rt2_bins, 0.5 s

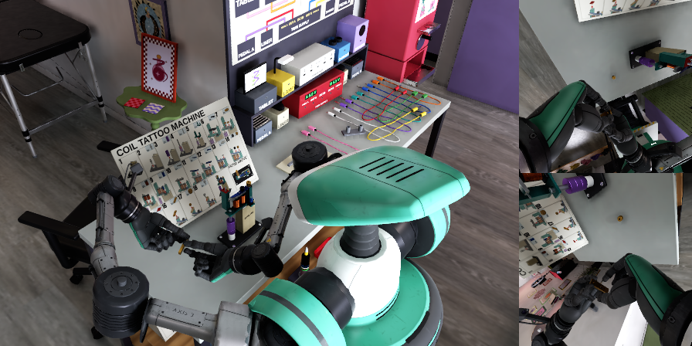R 413 124 1070, 89 43 16, 23 -11 -97, 12, tips 15 28 125, 15 66 126, 6 43 74, -10 40 66, -21 39 59. L 441 116 1078, -86 -44 -26, -31 4 95, 0, tips 15 -35 124, 16 -56 126, 6 -45 63, -10 -43 56, -22 -42 51. Base. Camera -223 566 1950, 51 -56 -65, -74 -67 0

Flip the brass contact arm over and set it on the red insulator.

0 134 130 129 129 127 128 224 128 128 128 128 128 128 128 128 128 128 128 128 128 128 128 128 128 128 128 128 128 255 128 128 128 128 128 128 128 128 128 128 128 128 128 128 128 128 128 128
